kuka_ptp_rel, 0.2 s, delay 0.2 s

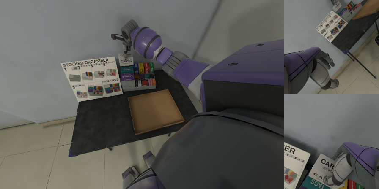R joints 64 31 -35 67 30 -72 45, 641 -295 1026, 6 15 -99, 89 -45 -1, 33, tips 15 13 124, 15 79 125, 7 44 64, -10 42 56. L joints -32 20 52 104 90 -68 -86, 176 455 881, 27 3 -96, -81 54 -21, 40, tips 15 -19 124, 24 -74 125, 6 -75 125, -10 -40 66. Torso joints 532. Base. Head -35 55. Camera 72 -41 1417, 47 -33 -82, -57 -82 0

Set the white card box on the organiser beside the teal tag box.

R: PTP_REL {A1 -1.13, A2 -2.07, A3 -0.06, A4 -5.90, A5 -0.85, A6 5.79, A7 -0.94}
R: GRIP(18.4)
R: SET_thumb({thumb_x -1.5, thumb_y -0.3, thumb_z -0.2})
R: SET_middle({middle_x 0.0, middle_y 1.0, middle_z -0.9})
L: GRIP(40.1)
